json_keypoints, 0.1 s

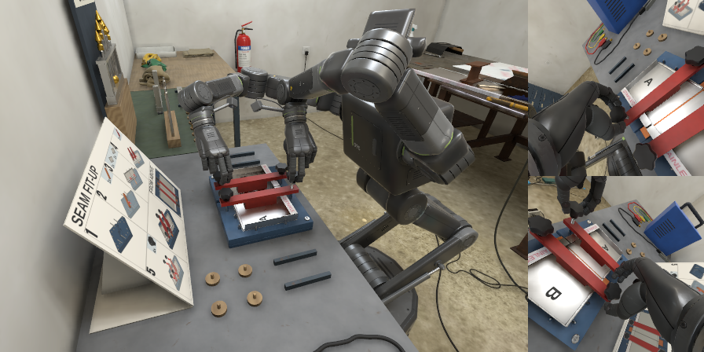R 565 -42 902, 0 0 -100, -20 98 0, 50, tips 15 14 124, 24 79 125, 6 79 125, -10 40 66, -22 39 59. L 378 39 917, -1 0 -100, -15 -99 0, 31, tips 15 -24 124, 24 -69 125, 6 -70 125, -11 -43 56, -22 -42 50. Base. Camera 677 658 1353, -28 -79 -55, -95 32 2
{"right": {"points": [565.4, -42.3, 1022.1, 572.2, -76.5, 902.0, 558.4, -7.8, 902.2], "thumb": [14.9, 14.1, 124.0], "index": [24.1, 79.0, 125.1], "middle": [6.1, 79.4, 125.1], "ring": [-10.0, 39.9, 66.0], "little": [-21.6, 39.5, 59.2]}, "left": {"points": [378.7, 38.6, 1036.6, 373.8, 13.6, 916.7, 381.2, 63.5, 916.6], "thumb": [14.5, -24.0, 124.0], "index": [24.0, -69.1, 125.0], "middle": [6.0, -70.0, 124.9], "ring": [-10.5, -43.2, 55.8], "little": [-22.1, -42.0, 50.5]}, "base": [0.0, 0.0, 0.000]}

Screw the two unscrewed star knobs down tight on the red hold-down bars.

{"right": {"points": [566.0, -42.3, 1022.9, 570.7, -67.9, 902.8, 560.8, -16.1, 903.0], "thumb": [14.9, 25.1, 124.0], "index": [24.0, 68.0, 125.1], "middle": [6.1, 68.4, 125.1], "ring": [-10.0, 39.8, 65.9], "little": [-21.4, 39.5, 58.9]}, "left": {"points": [377.9, 38.7, 1032.7, 375.5, 21.0, 912.7, 380.7, 56.3, 912.7], "thumb": [15.5, -37.1, 121.0], "index": [23.4, -64.2, 123.9], "middle": [5.9, -63.8, 122.9], "ring": [-10.7, -43.4, 55.8], "little": [-21.4, -41.2, 51.2]}}
